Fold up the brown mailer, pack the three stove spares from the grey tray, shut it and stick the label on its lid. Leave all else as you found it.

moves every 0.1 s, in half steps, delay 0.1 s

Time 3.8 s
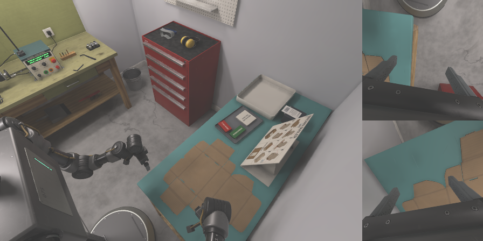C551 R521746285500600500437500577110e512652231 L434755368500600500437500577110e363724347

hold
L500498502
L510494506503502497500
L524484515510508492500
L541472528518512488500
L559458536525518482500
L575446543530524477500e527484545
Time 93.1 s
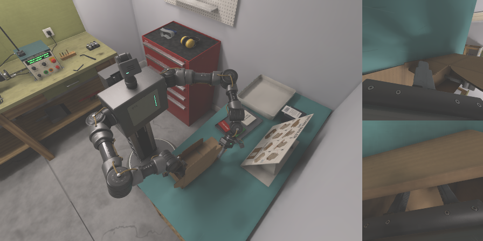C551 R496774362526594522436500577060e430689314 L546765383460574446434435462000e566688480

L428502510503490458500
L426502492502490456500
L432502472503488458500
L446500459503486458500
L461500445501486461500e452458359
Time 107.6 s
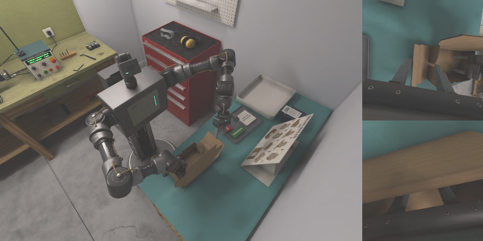C551 R496774363527594522436500577060e430689314 L548739402489586450422462450050e563668497

hold
L501502496
hold
L501502496
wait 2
L545532525489504505500
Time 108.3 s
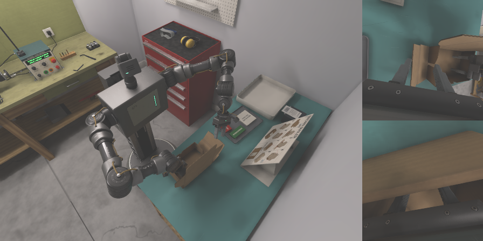C551 R496774363527594522436500577060e430689314 L548739401489586451422462450050e563668496

L582564547475508508500
L579594542467510507500
L538598506468510505500e503582549
L479574462480508502500
L438536434
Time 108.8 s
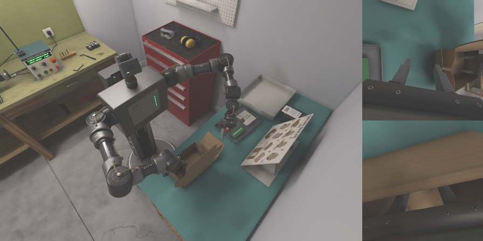C551 R496774363526594522436500577060e430689314 L559757405481573435421449465050e564686509

L425494429
L431472438
L433468439e504472436
L433480439e502476426
L433496439
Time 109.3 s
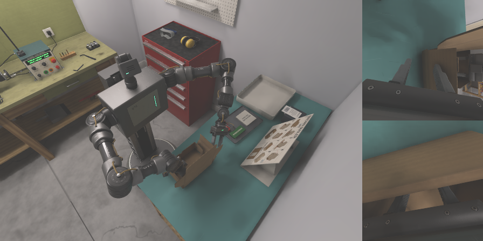C551 R496774363526594522436500577060e430689314 L542753391481573434421449466050e566684497

L440510444
L449524454
L459530462502498498500
L473528473510494490500
L486526485518486480500
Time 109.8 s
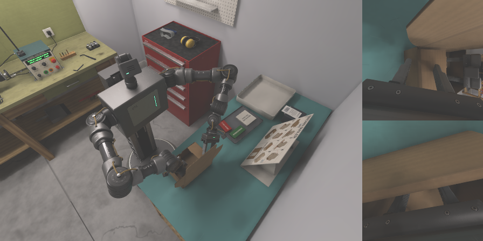C551 R496774363526594522436500577060e430689314 L529757380484575435421451463050e565684477

L496526493523482474500
L501532496524482472497
L503538497526482472500
L505542497526480472497e448462380
L506542499524480472500
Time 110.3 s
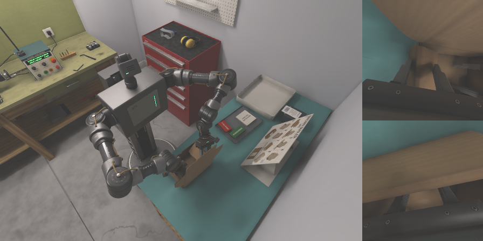C551 R496774363526594522436500577060e430689314 L528764379511586451420479444047e557675453

L508540500524482472497
L509536504523482474496
L511530502520484479494
L511518504515488484500
L512510506510494490490
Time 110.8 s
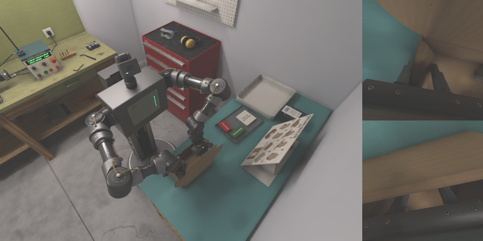C551 R496774363527594522436500577060e430689314 L529771380534589469426504432039e544672432

L514504509505496495490
L517502511503498497490
L519502512503498497490
L517502511503498497490
L514504507503498497490
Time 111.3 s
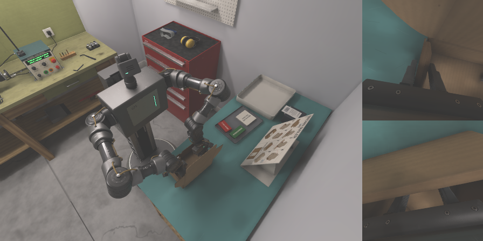C551 R496774363527594522436500576060e430689314 L531770381535589470427506432025e545672432

L512506506503498497490
L509506504503498497490
hold
hold
L506506501503500497494
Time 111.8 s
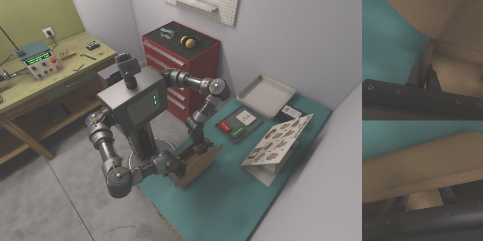C551 R496774363527594522436500576060e430689314 L532770382535589470427506432014e545672433

hold
L507506503
L509506504
hold
L512506506504496499510
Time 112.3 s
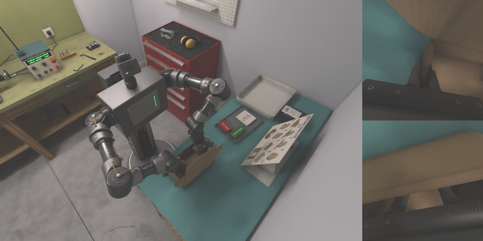C551 R496774363527594522436500576060e430689314 L532770382535589470426506432012e546672433

hold
L512508506
L511514504
L506518499503500497492
L504524499502500498500
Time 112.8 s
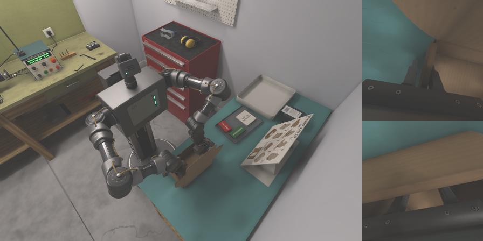C551 R496774363527594522436500576060e430689314 L533771383536589471427507432023e546672433

L506528501
L509530502
L509530502
L511528502
hold
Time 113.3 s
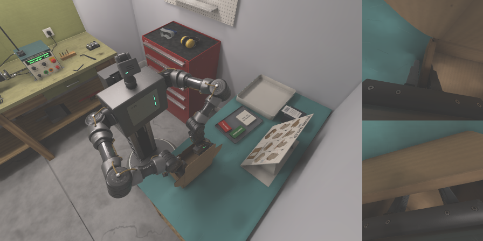C551 R496774363527594522436500577060e430689314 L532772383534590472427507432016e546673433

hold
L510526500496498493510
L508526498
L505522495
L502502491494498493500
L502480491
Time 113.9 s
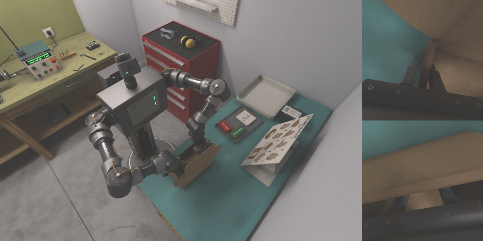C551 R496774363527594522436500577060e430689314 L532772383533591474427508432026e546673433

L502478491e486476491
Le488482492
hold
hold
hold
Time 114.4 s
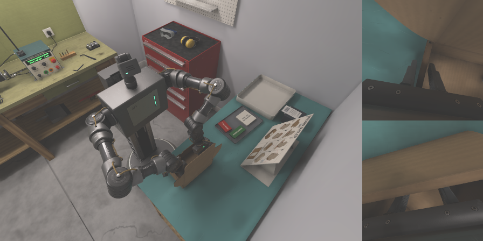C551 R496774363527594522436500577060e430689314 L532769382536589472427508432026e544670432

hold
R500474498 L496470501498504511500
R500428498 L489438507499508521500
R500388498 L483414516503510530500
R489382496496494499475e478412503 L480412529505508532500
